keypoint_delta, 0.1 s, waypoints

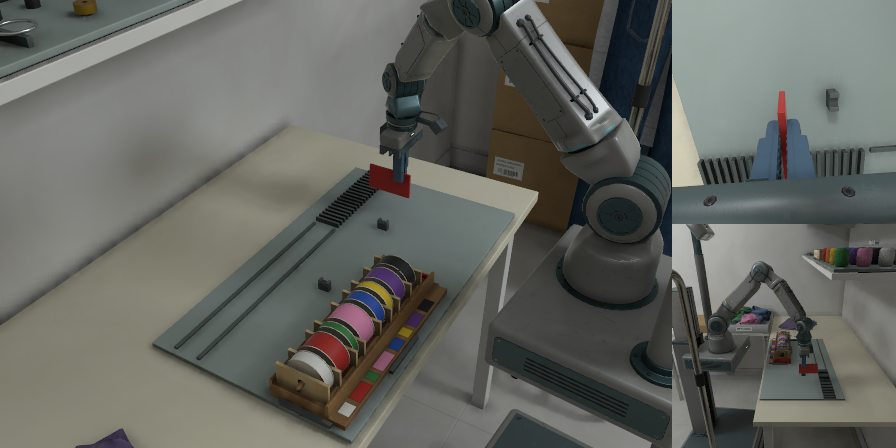R 126 779 1308, 0 100 0, -52 0 -85, 5. Base. Camera 897, -1 57 82, 100 2 0

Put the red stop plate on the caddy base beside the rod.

R509480401500500494504500502 B500500500
